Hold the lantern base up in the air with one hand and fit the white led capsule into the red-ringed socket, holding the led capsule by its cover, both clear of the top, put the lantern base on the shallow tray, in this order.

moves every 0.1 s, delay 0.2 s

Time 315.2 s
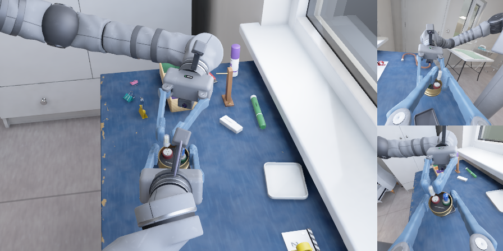C542 R493648396499541591600502500055e435631278 L490636392473511404404494526010e426620471

L501507500
L501506500
L500505500
L500504501
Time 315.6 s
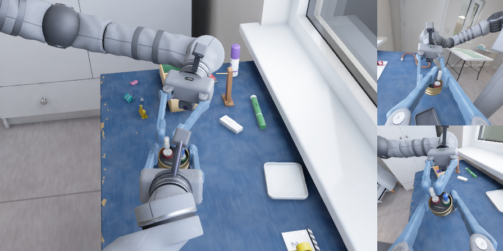C542 R493648396499541591600502500055e435631278 L490638392471511405404495528010e427619469

L500504501
L500504501
L500504501
hold
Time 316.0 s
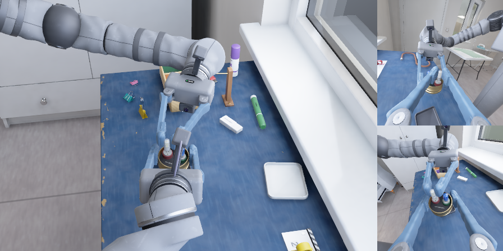C542 R493649396499541591600502500055e435631278 L490639393471511405404495528010e427620468

L500503500
hold
hold
L500504500
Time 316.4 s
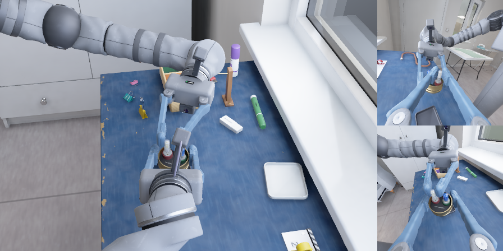C542 R493649396499541591600502500055e435631278 L490639393471510405404495528010e427620468

L500506500
L500509500
L499510500
L499512500
L499512500
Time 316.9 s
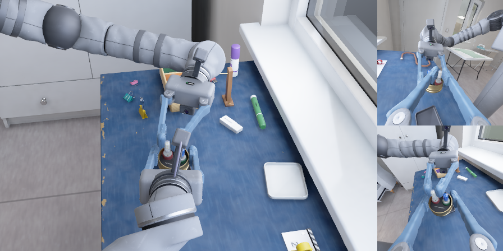C542 R493649396499541591600502500055e434631278 L490640393471510405404495528010e427620468

L499511500
hold
L499505500
L500502500
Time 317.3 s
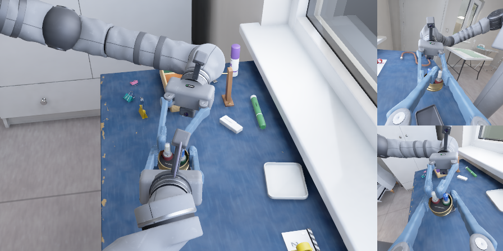C542 R493649396499541591600502500055e434631278 L490641393471510405404495528010e427620467

L500499500
L500498500
L499498499
L499498499
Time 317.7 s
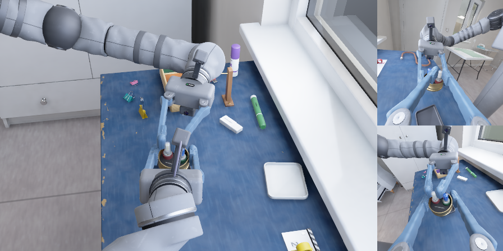C542 R493648396499541591600502500055e435631278 L490641393471510405404495528010e427620468

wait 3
L499500500
L499501500500501500510
L499501500500501500507
hold
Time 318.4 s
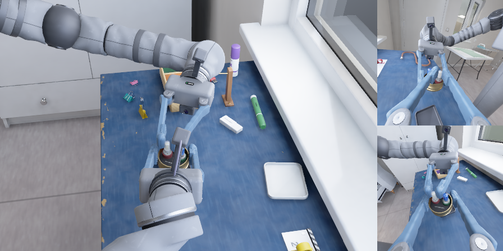C542 R493648396499540591600502500055e435631278 L490640393472511405404495528010e427620468

hold
hold
hold
L500500501
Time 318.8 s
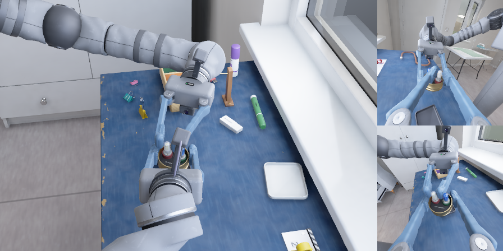C542 R493648396499541591600502500055e435631278 L490640393471511405404495529017e427619468

L500500503
L500500507
L501499514
L502497522
L501495533
R502500500500501500500 L499492544500500500540
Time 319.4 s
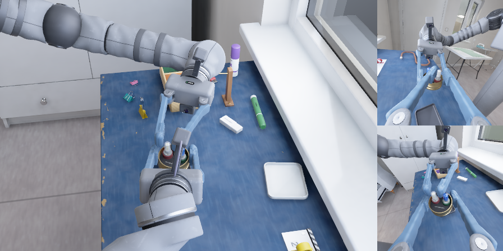C542 R493648396499541591600502500055e435631278 L490640395471511405404495529017e427618469

R511502502500504500500 L495488552500500500540
R524504504499509500500 L492485557500500500540
R541506506498515501500 L490485553500500500540
R555508508497521501500 L489486546499500500540
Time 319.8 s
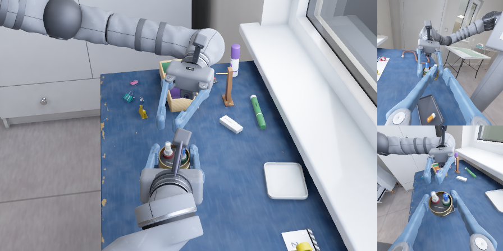C542 R496649397502541591600502497055e435631279 L489637411471511405404495528017e426615477

R565510509497525501500 L492490530499500500540
R570512510496529500500e511505530 L495495516500501500540
R573514510496530500500 L498498505500501500522
R574515510496531500500
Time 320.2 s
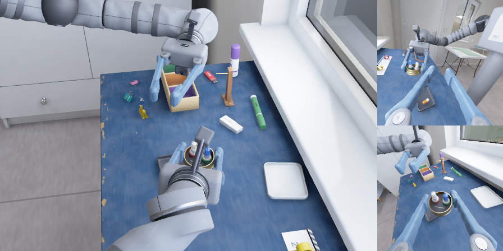C542 R511651399519543588597503477055e439631286 L486634423472511405404495528054e422613484

R573517509496531500500
R569519508496530500500
R561521507497527500500
R552522505497524500500
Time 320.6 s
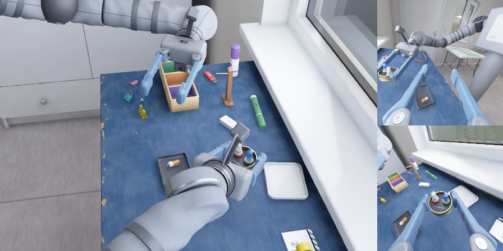C542 R537657402548548573583502444055e443633299 L486633423471511405404495529062e423612484

R538523504498518500500
R525522503498512500500
R514517501
hold
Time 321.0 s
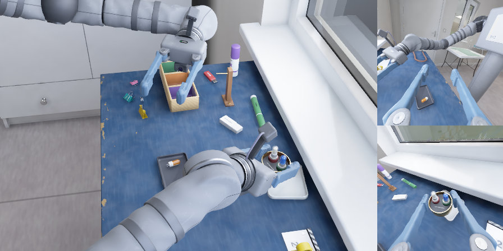C542 R551664404563549560569501428055e445634313 L486633423471511405404495529062e423612484

hold
R500501500500501500500
hold
hold
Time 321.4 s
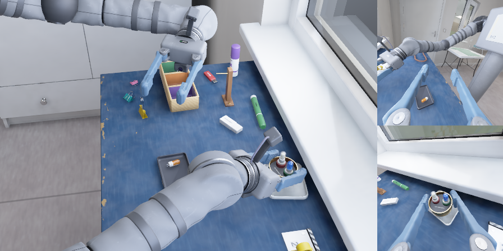C542 R553667404564550559567501426055e445634315 L486633423471511405404495529062e423612484

hold
hold
R503508503
R505516506
R506521507
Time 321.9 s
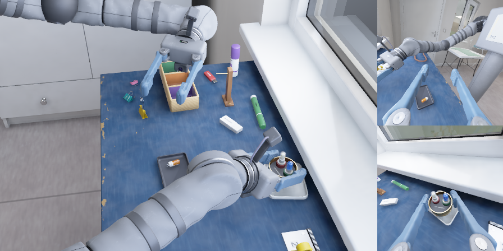C542 R553667404564550558567501426055e444634316 L486633423471511405404495529062e423612484

R504519505
R503513502
R501508501500500500510
R500504501500500500509
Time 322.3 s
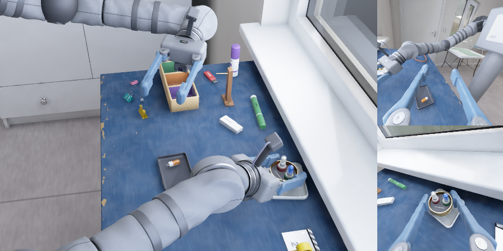C542 R554673406564550558567501426055e445634320 L486633423471511405404495529062e423612484

R500502500
hold
hold
hold
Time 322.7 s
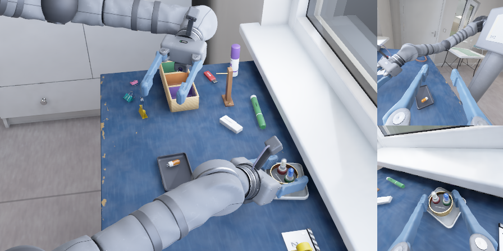C542 R555674406564549558567501426065e445634320 L486633423471511405404495529062e423612484

R496491496
R491480491
R484467485
R478460481
R475457477
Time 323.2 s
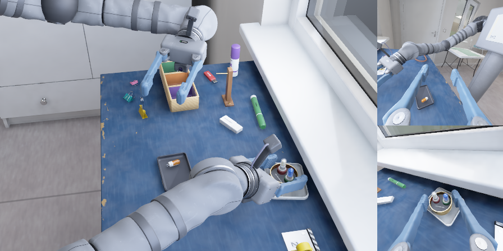C542 R552669404565550558567501425065e444635316 L486633423471511405404495529062e423612484

R473457476
R474461476
R476467479
R484477486
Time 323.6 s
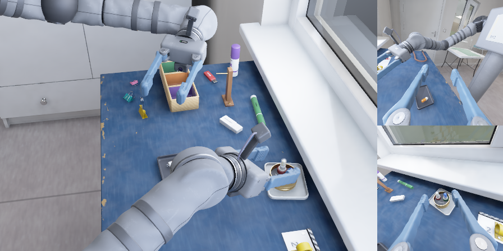C542 R543655396565549558566500425065e441636303 L486633423471511405404495529062e423612484

R491488493
hold
hold
hold
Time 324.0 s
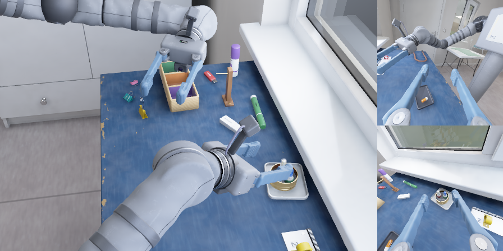C542 R540650393565550558567501425065e440635297 L486633423471511405404495529062e423612484

hold
hold
hold
hold
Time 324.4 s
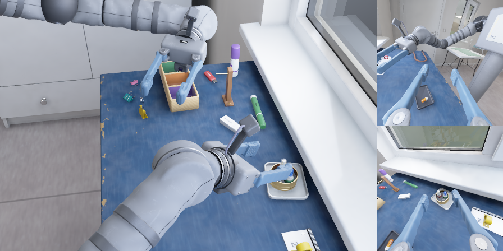C542 R540650393564550558567501426065e440635297 L486633423471511405404495529062e423612484

hold
hold
hold
hold
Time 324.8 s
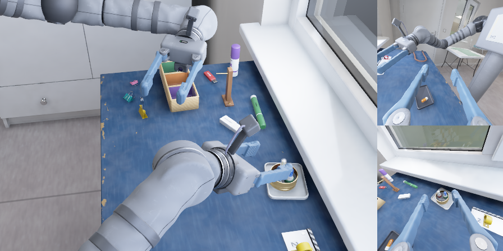C542 R540650393564550558567501426065e440635297 L486633423471511405404495529062e423612484

done
